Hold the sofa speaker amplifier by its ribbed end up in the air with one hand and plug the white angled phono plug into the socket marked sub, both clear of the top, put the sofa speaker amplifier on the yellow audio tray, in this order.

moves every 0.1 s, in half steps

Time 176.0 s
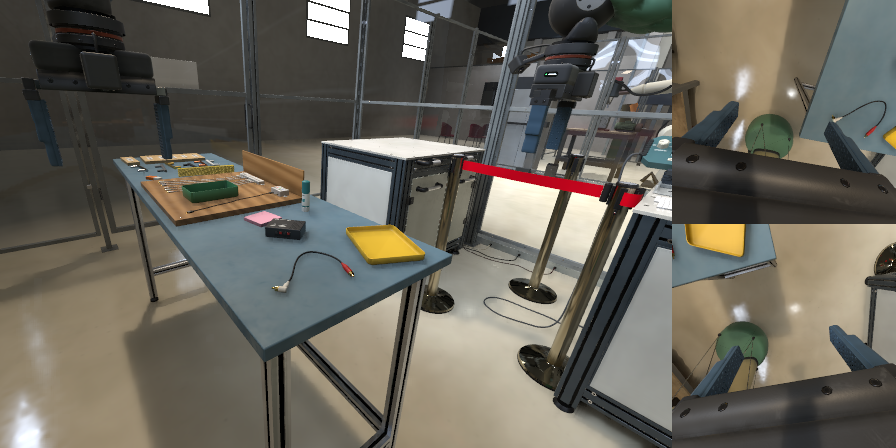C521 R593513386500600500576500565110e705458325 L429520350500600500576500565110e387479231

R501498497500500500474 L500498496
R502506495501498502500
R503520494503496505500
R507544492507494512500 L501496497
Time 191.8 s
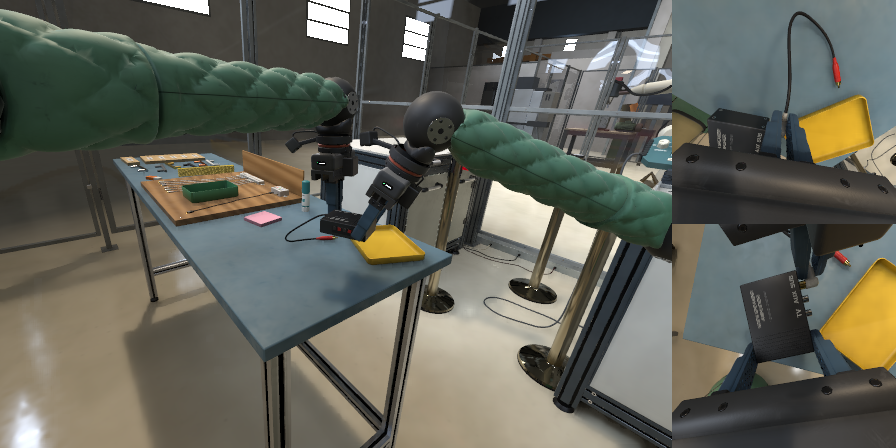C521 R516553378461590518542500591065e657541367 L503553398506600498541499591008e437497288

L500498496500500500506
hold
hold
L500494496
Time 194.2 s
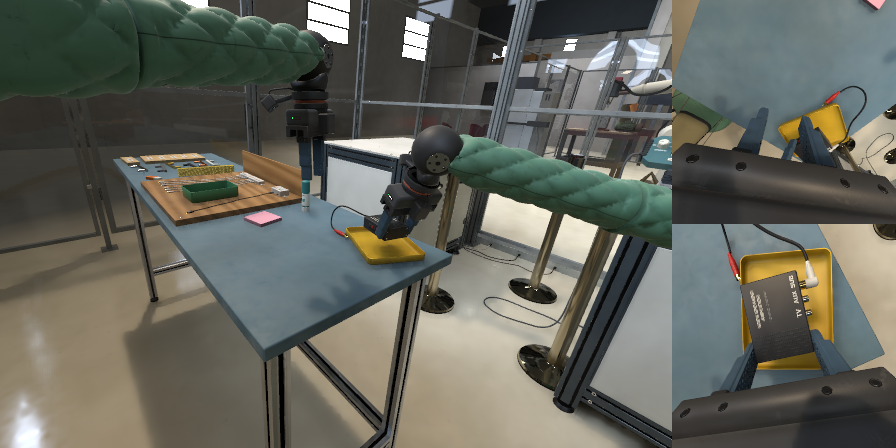C521 R536565406482590539590500543065e668539362 L491534403506600498541500591040e437489287

R501510497
R502500495
R503494496500500500500
L501498497
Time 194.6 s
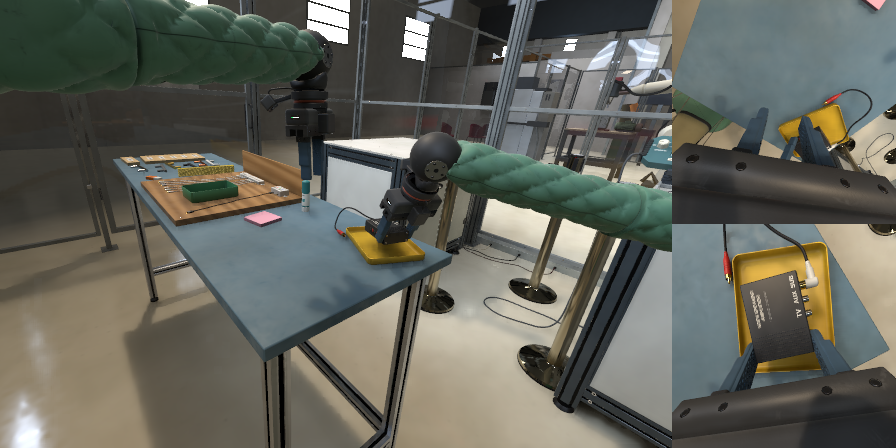C521 R537568406483590540592500538065e668540361 L491534403506600498541500591040e437488287

R499496498
R498496496
hold
L503496496
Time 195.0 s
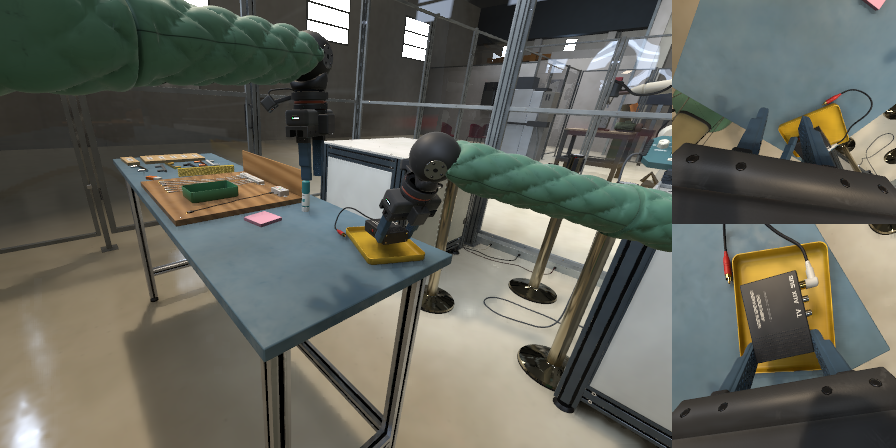C521 R537568406483590540592500538065e668540361 L491534403506600498541500591040e437488287

hold
hold
hold
R501508497
R501520497502502499500
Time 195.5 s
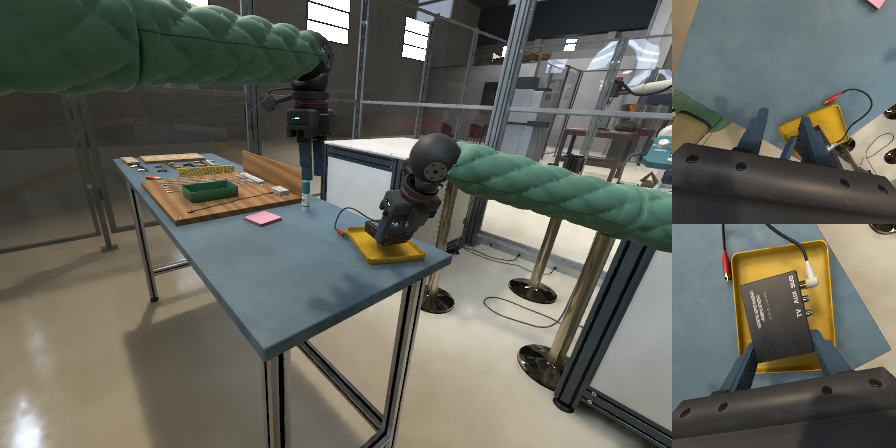C521 R537569406484590540592500538065e668540361 L491534403506600498541500591040e437488287

R501526497
R499520498
R499514498
R499510498
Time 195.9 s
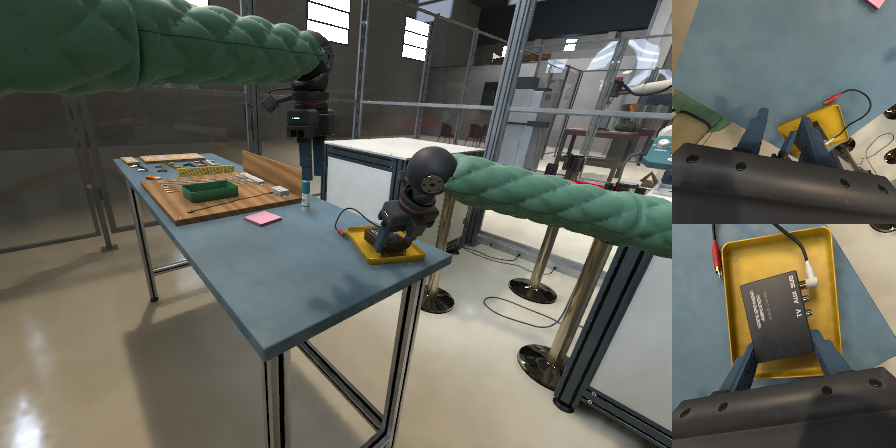C521 R537574406484590540593500537065e668542361 L491534403506600498541500591040e437488287

R501506497
R501504497
hold
hold
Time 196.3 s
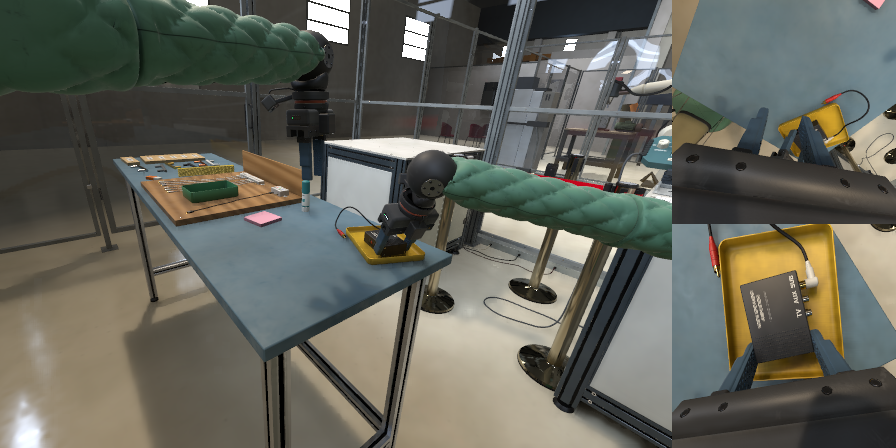C521 R537575406484590541593500537065e668542360 L491534403506600498541500591040e437488287

R499498498500500500517
hold
hold
hold
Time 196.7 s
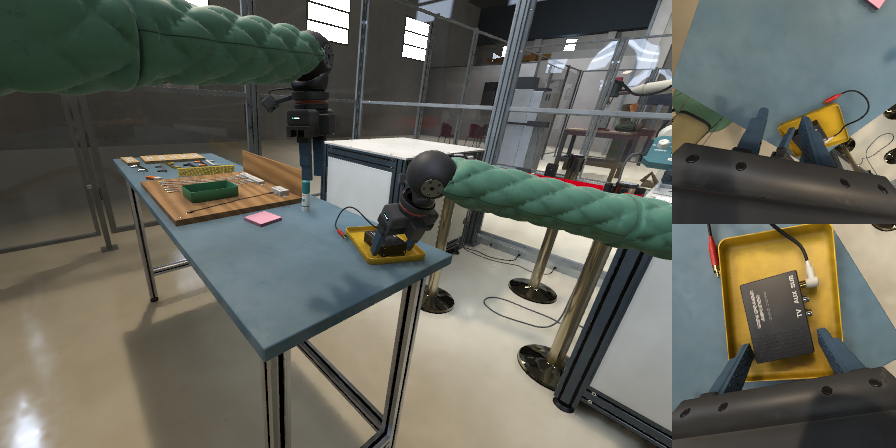C521 R537576406484590540593500537082e668542360 L491534403506600498541500591040e437488287

hold
hold
R500492496
R502484495
R502468492
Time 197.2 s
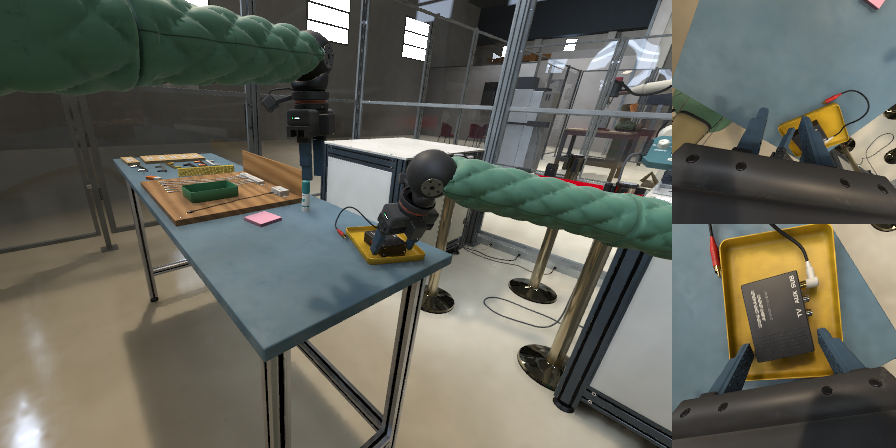C521 R537575406484590540593500537082e668542360 L491534403506600498541500591040e437488287

R503446489
R505424484e492480511
R507408480
R506408478
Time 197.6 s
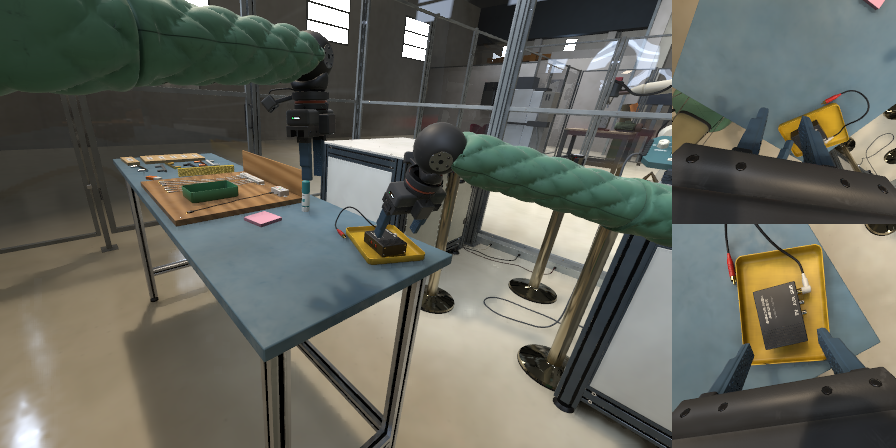C521 R538564404484590541593500537082e668537362 L491534403506600498541500591040e437488287

R505426481
R504448486
R502478492
hold
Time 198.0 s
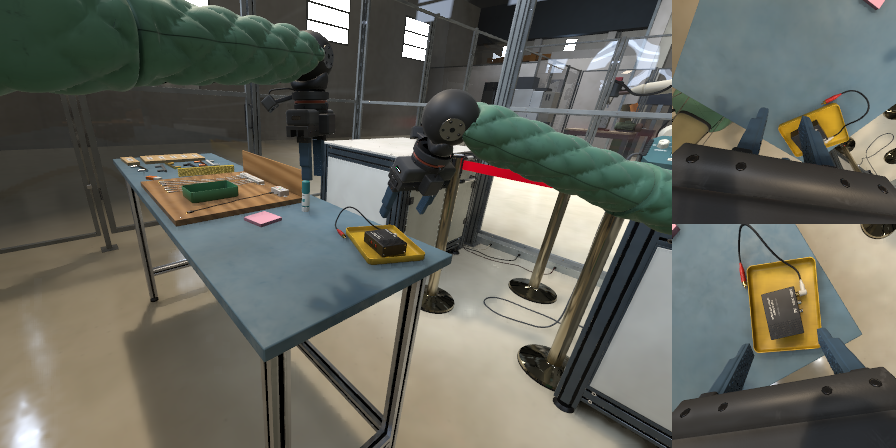C521 R539551401484590540593500537082e667535363 L491534403506600498541500591040e437488287

R499496498
hold
hold
hold
